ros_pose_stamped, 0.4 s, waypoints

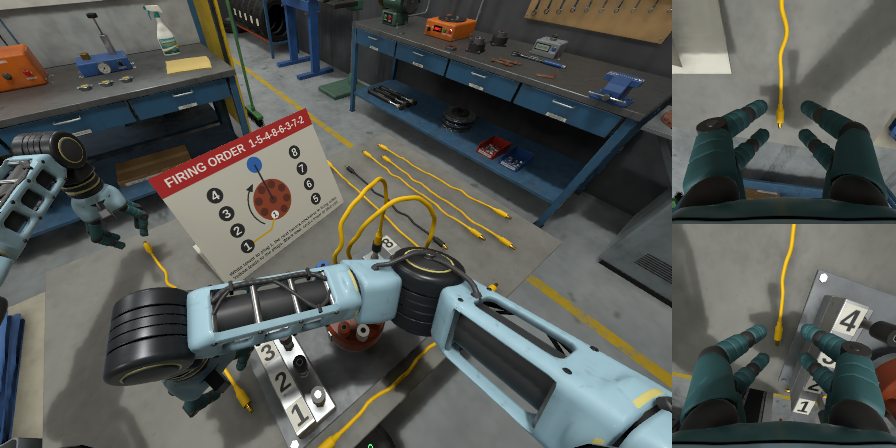R 228 189 121, 7 7 -99, 80 -60 1, 34, tips 18 -25 131, 19 25 131, -19 25 131, -19 -25 131. L 520 496 109, -4 -3 -100, -73 69 0, 34, tips 18 25 131, 19 -25 131, -19 -25 131, -19 25 131. Base. Head 0 49. Camera 132 4 590, 66 0 -75, 0 -100 0
right_pose: {position: {x: 0.2277, y: 0.1888, z: 0.1207}, orientation: {x: -0.895, y: -0.444, z: -0.047, w: 0.019}}
right_gripper: {position: 0.0343}
right_thumb: {thumb_x: 0.0183, thumb_y: -0.0253, thumb_z: 0.1309}
right_index: {index_x: 0.0186, index_y: 0.0253, index_z: 0.1314}
right_middle: {middle_x: -0.0186, middle_y: 0.0251, middle_z: 0.1313}
right_ring: {ring_x: -0.0186, ring_y: -0.0252, ring_z: 0.1314}
left_pose: {position: {x: 0.5201, y: 0.4956, z: 0.1093}, orientation: {x: 0.396, y: -0.918, z: 0.009, w: 0.024}}
left_gripper: {position: 0.0337}
left_thumb: {thumb_x: 0.0184, thumb_y: 0.0249, thumb_z: 0.1311}
left_index: {index_x: 0.0186, index_y: -0.0249, index_z: 0.1313}
left_middle: {middle_x: -0.0186, middle_y: -0.0250, middle_z: 0.1314}
left_ring: {ring_x: -0.0186, ring_y: 0.0253, ring_z: 0.1313}
base: {forward: 0.0000, left: 0.0000, turn_left: 0.000}
head: {pan: -0.002, tilt: 0.851}

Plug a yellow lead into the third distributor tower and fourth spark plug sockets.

right_pose: {position: {x: 0.2268, y: 0.1906, z: 0.1175}, orientation: {x: -0.899, y: -0.435, z: -0.043, w: 0.019}}
right_thumb: {thumb_x: 0.0183, thumb_y: -0.0256, thumb_z: 0.1309}
right_index: {index_x: 0.0186, index_y: 0.0253, index_z: 0.1313}
right_middle: {middle_x: -0.0186, middle_y: 0.0252, middle_z: 0.1313}
right_ring: {ring_x: -0.0186, ring_y: -0.0254, ring_z: 0.1312}
left_pose: {position: {x: 0.5319, y: 0.5042, z: 0.0960}, orientation: {x: 0.388, y: -0.922, z: 0.002, w: 0.007}}
left_gripper: {position: 0.0334}
left_index: {index_x: 0.0186, index_y: -0.0250, index_z: 0.1313}
left_middle: {middle_x: -0.0186, middle_y: -0.0251, middle_z: 0.1313}
left_ring: {ring_x: -0.0186, ring_y: 0.0254, ring_z: 0.1312}
